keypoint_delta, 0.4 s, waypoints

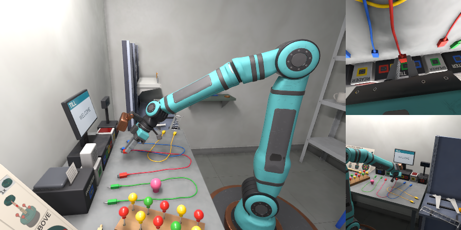R -200 433 721, -60 77 -20, 31 0 -95, 19. Camera 1249, 1 34 94, 100 -3 0

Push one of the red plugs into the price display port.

R470494652504499501488499535
